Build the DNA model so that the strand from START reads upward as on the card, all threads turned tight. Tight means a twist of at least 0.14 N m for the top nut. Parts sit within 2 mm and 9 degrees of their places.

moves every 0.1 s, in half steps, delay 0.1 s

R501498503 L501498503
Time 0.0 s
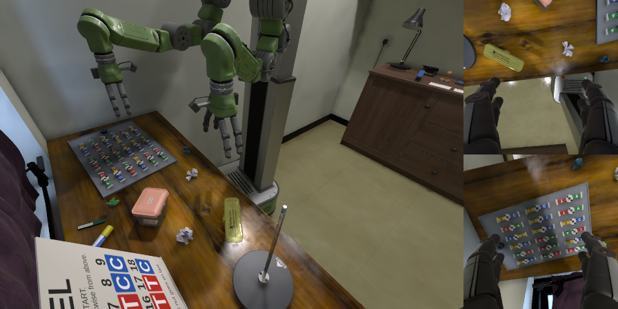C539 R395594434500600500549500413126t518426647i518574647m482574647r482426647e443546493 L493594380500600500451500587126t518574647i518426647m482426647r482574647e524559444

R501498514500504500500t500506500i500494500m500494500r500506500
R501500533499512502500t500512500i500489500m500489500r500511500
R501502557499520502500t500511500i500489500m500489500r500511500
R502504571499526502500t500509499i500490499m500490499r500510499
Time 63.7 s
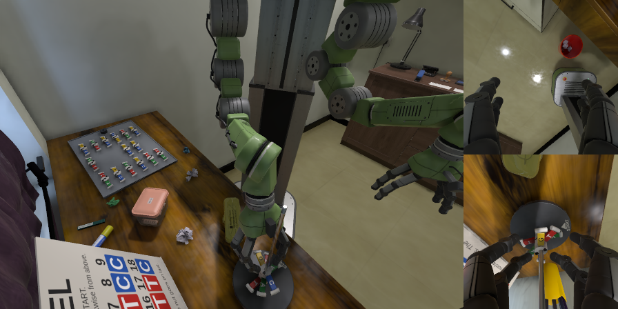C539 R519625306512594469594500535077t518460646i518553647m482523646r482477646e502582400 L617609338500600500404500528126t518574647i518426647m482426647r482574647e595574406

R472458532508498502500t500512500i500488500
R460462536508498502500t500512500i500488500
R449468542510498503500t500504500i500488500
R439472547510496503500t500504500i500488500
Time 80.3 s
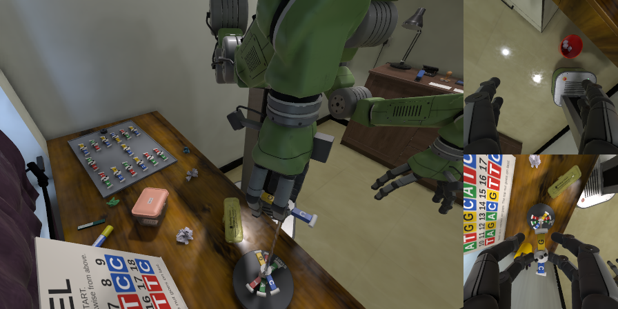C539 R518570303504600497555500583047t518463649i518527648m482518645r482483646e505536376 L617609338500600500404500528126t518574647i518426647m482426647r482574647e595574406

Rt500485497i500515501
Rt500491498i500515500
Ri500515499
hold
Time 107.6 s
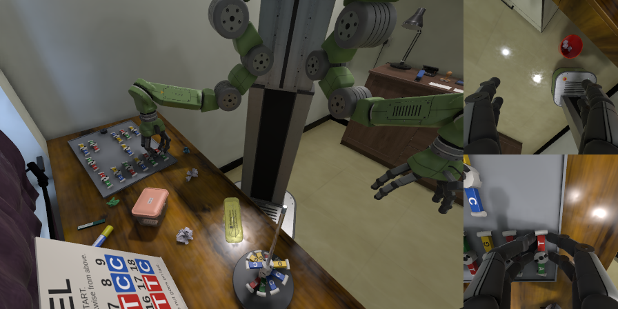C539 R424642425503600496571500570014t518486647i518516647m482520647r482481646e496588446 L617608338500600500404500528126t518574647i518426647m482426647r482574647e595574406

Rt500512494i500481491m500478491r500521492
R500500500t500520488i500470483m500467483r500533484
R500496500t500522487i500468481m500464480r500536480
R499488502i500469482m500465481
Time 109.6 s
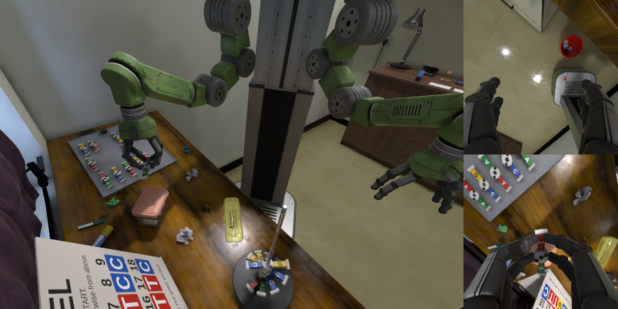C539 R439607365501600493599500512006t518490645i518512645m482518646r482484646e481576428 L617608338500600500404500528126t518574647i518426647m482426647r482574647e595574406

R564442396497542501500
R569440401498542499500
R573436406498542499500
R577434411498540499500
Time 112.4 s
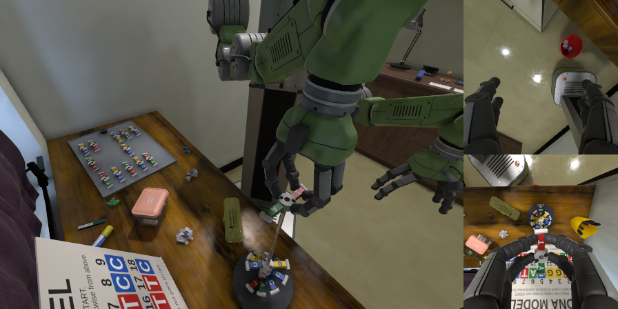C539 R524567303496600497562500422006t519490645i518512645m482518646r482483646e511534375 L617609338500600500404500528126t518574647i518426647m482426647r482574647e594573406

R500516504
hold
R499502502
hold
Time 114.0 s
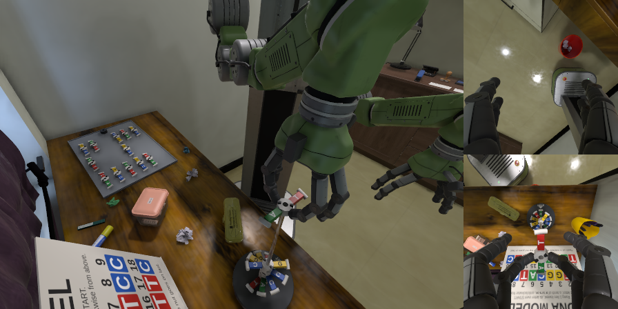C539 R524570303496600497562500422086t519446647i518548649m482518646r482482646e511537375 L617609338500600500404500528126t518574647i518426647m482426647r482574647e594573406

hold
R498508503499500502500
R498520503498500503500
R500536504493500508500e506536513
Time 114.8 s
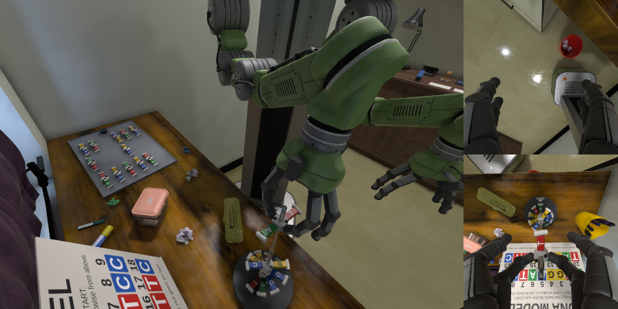C539 R524584303483598487562500421090t519446647i518552649m482518646r482482646e514548379 L618609338500600500404500528126t518574647i518426647m482426647r482574647e594574406

R501596505478500529500
R500590504489500514500
R498584503501500498500e493536512
R496578502504500493500e488522509
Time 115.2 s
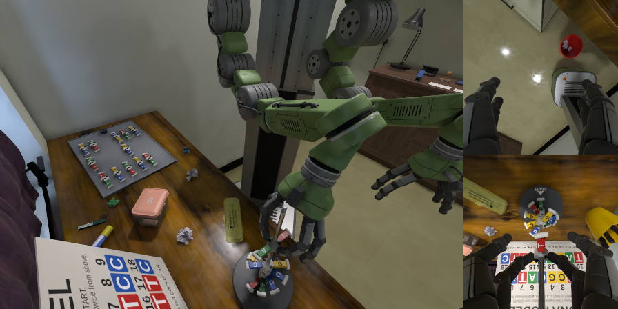C539 R524601303469592477562501421090t519446647i518552649m482518646r482482646e518567387 L618609338500600500404500528126t518574647i518426647m482426647r482574647e594573406

R496570502e490524508
R496556502
R498542503
R498526503
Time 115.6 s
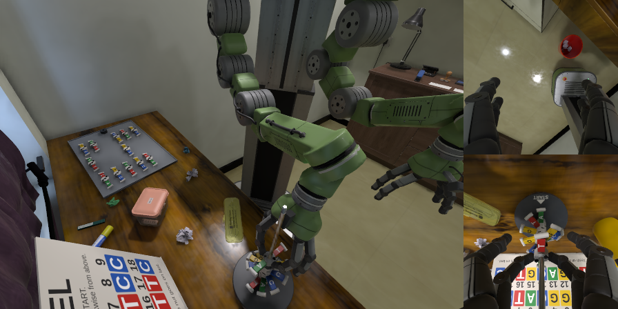C539 R524617303472593479562501421090t519446647i518552649m482518646r482483646e516571388 L617608338500600500404500528126t518574647i518426647m482426647r482574647e594574406

R498514503
R496504502
hold
hold
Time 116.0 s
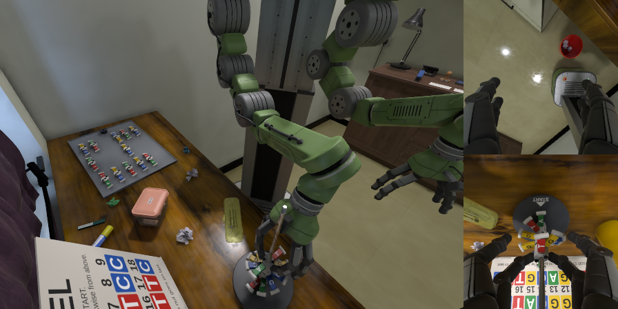C539 R524620303472593478562500421090t519446647i518552649m482518646r482483646e516573389 L617608338500600500404500528126t518574647i518426647m482426647r482574647e594574406

Rt500496500i500511498m500505500r500493500
Ri500512497m500507499
Ri500510498r500493499
Rm500508499r500492500
Rm500504501r500496501
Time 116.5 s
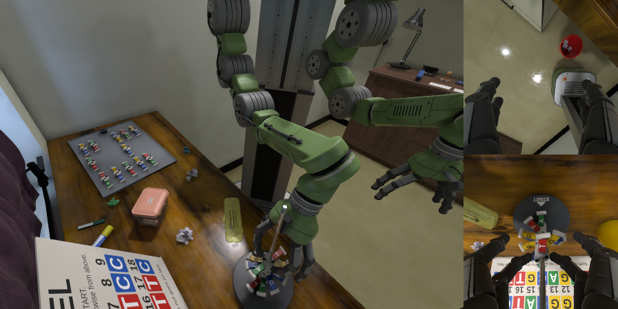C539 R524620303472594478562501421104t519442647i518562647m482523645r482477645e516573389 L617608338500600500404500528126t518574647i518426647m482426647r482574647e594574406

Rm500502501r500498501
Rm500499501r500501501
hold
hold
R501488503501500498500t500513500i500495500m500496500r500503500
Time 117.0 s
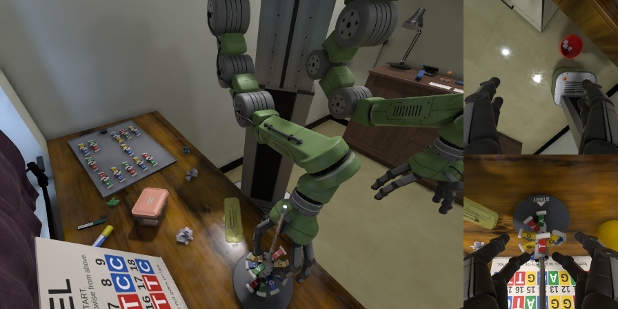C539 R524620303472594479562501421105t519442647i518564647m482527646r482474646e516573389 L617609338500600500404500528126t518574647i518426647m482426647r482574647e594574406

R502474504502500497500t500518500i500489500r500503500
R508460507503500495500t500517500i500489500
R511454516503500495500t500512500i500489500
R509456531503502495500t500512500i500489500
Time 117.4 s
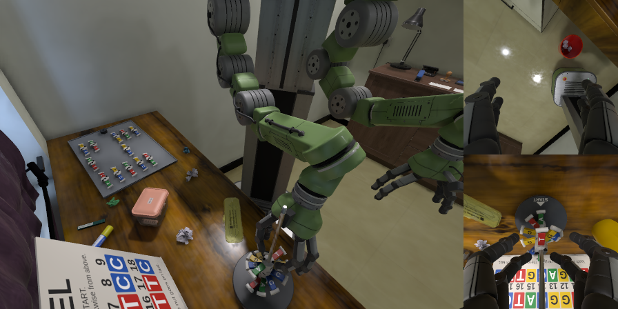C539 R525615304474595480562500422077t519460647i518553647m482523646r482477646e516571388 L617609338500600500404500528126t518574647i518426647m482426647r482574647e594574406

R501462545503506495500t500512500i500489500
R485470556505510496500t500512500i500488500
R467476562506514494500t500505500i500488500
R448482567506518494500t500504500i500488500
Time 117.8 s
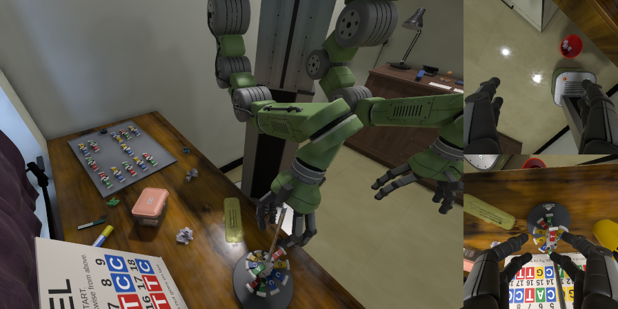C539 R524607314477596483558499419049t519475647i518540647m482523646r482477646e515571393 L618609338500600500404500528126t518574647i518426647m482426647r482574647e595574406

R434486568507522492500i500488500
R420492571507526492500i500495500e456494550 Le501502498
R409498574507528492500t500507498i500492498m500490498r500510498
R400502578507532492500t499500500i500497500m500500501r500500501
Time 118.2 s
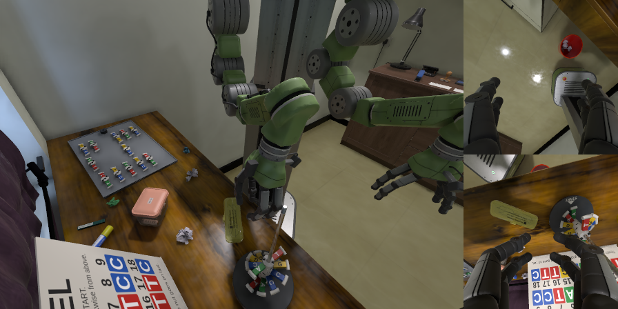C539 R510604328481598489544499410035t519477647i518529647m482523646r482477646e507572403 L617608338500600500404500528126t518574647i518426647m482426647r482574647e595574406

R392506580505534491500t500501500i500497500m500499500r500501500
R388508578506536490500t500497501i500497501m500505501r500496501
R385514578506538490500
R385518578503538490500i500498500r500498500
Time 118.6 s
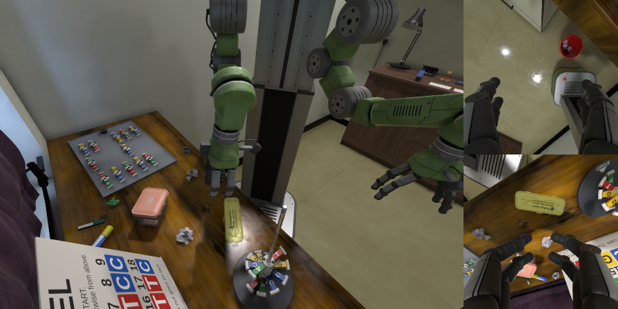C539 R491605342486599495525499403030t518479646i518525647m482521646r482479646e497574416 L617608338500600500404500528126t518574647i518426647m482426647r482574647e595574406

R384520580503540490500t500499500
R386522581503542490500
R386526581501542491500
R390530583501540491500
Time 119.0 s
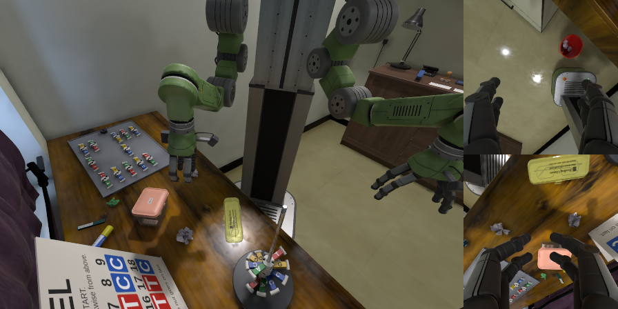C539 R467609358494600499496499400029t518477647i518523647m482523646r482477646e490576427 L617608338500600500404500528126t518574647i518426647m482426647r482574647e595574406

R393534585501540491500
R399538587500540493500
R405542588500540496500
R416544590501538498500
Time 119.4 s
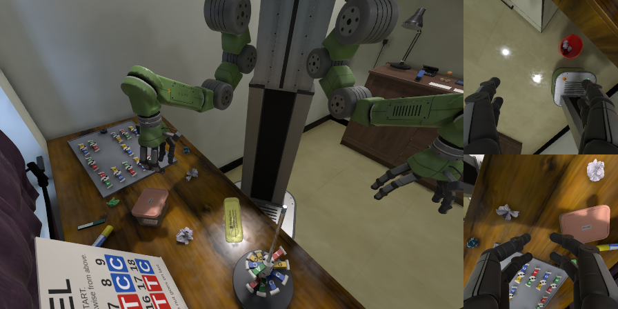C539 R442617377502600499464499407029t518477647i518523647m482523646r482477646e487582433 L617608338500600500404500528126t518574647i518426647m482426647r482574647e595574406

R426544589502536501500
R439542587502534504500
R451540585504530505500
R464538579506528506500
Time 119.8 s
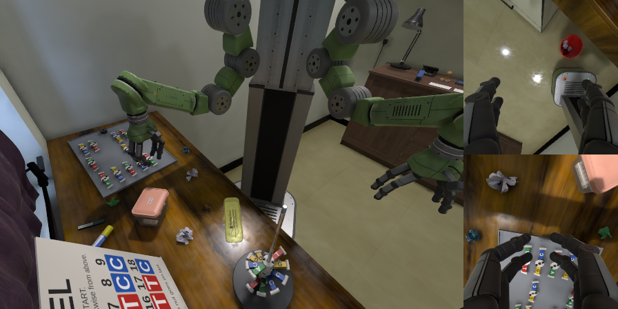C539 R429625393502600499444500417029t518477647i518523647m482523646r482477646e485588438 L617608338500600500404500528126t518574647i518426647m482426647r482574647e595574406

R476532572507524509500
R485526561507518509500
R492522549506514506500
R495516527
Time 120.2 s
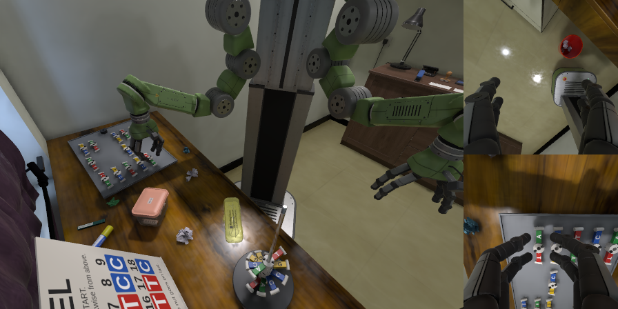C539 R422633409497600502430500429029t518477647i518523647m482523646r482477646e488593441 L617608338500600500404500528126t518574647i518426647m482426647r482574647e595574406

R498512511
hold
hold
hold
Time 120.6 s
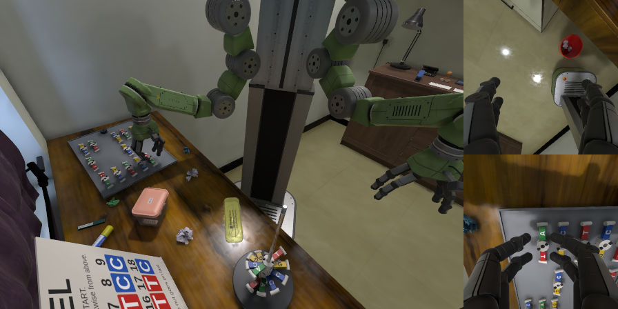C539 R422635411496600504429500430029t518477647i518523647m482523646r482477646e490595442 L617608338500600500404500528126t518574647i518426647m482426647r482574647e595574406

R502500501
hold
R499502506498500499500
R497504512
R497506517495500497500
R496506519496502495500
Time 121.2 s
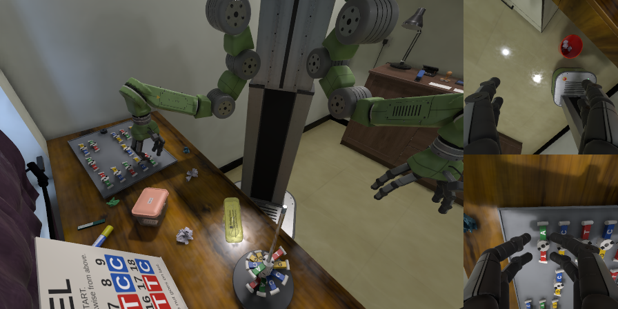C539 R422635411497600503429500430029t518477647i518523647m482523646r482477646e490595443 L617608338500600500404500528126t518574647i518426647m482426647r482574647e595574406

R495506516496502495500
R496504511
R499508506
R501512503
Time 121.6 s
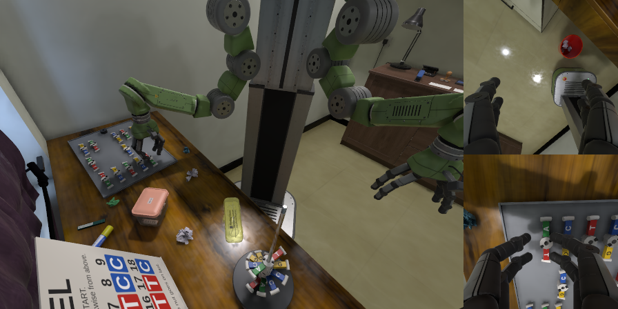C539 R421637415500600500428500430029t518477647i518523647m482523646r482477646e489595443 L617608338500600500404500528126t518574647i518426647m482426647r482574647e595574406

R502516501
R502516501
R502512504
R504504505
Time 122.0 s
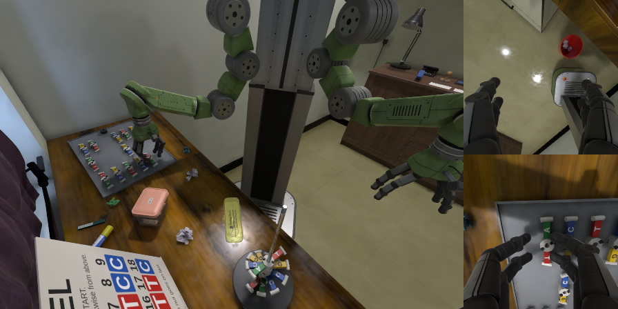C539 R421640415500600500428500431029t518477647i518523647m482523646r482477646e490596443 L617608338500600500404500528126t518574647i518426647m482426647r482574647e595574406

R507500509
R510500511
R510498511
R509496508
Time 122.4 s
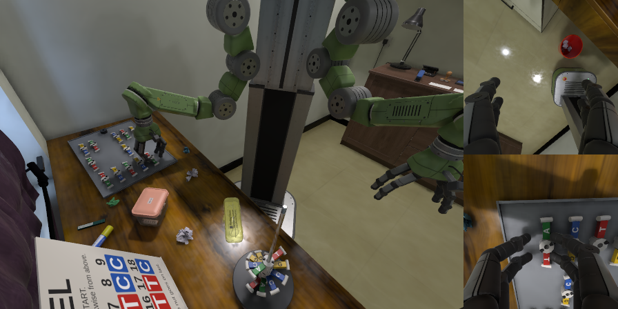C539 R422641416500600500428500431029t518477647i518523647m482523646r482477646e491596444 L617608338500600500404500528126t518574647i518426647m482426647r482574647e595574406

R504486505
R503476499
R504472481504500505500
R507476465508500507500
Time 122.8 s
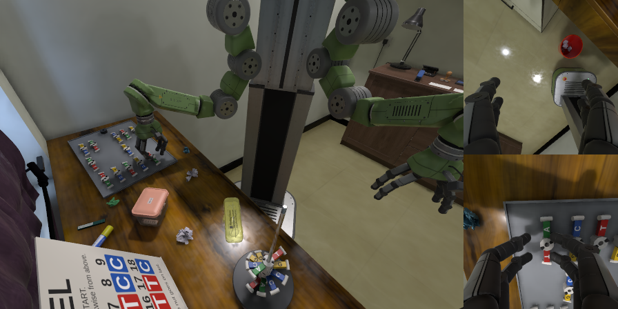C539 R423639417500600500428500431029t518477647i518523647m482523646r482477646e492596444 L617608338500600500404500528126t518574647i518426647m482426647r482574647e595574406

R506484474
hold
R502500501500500500500
hold
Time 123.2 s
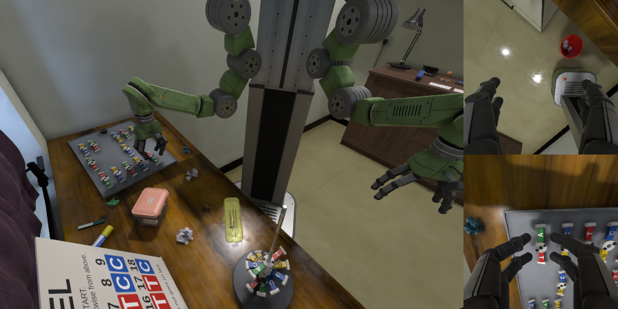C539 R424635412496600504428500431030t518477647i518523647m482523646r482477646e492595443 L617608338500600500404500528126t518574647i518426647m482426647r482574647e595574406

hold
hold
hold
R500500500
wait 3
R502506501500498500500
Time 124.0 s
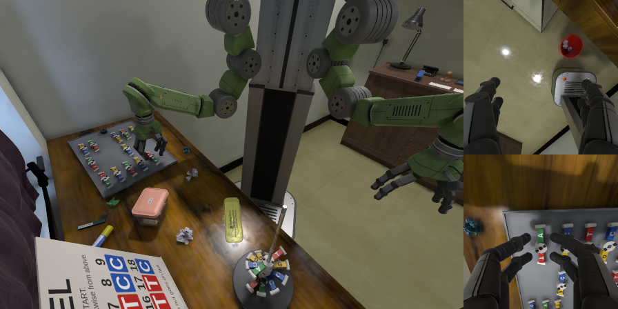C539 R424635412496600504428500431030t518477647i518523647m482523646r482477646e492595443 L617608338500600500404500528126t518574647i518426647m482426647r482574647e595574406

R501514498
R500524500
R502530501
R501526503
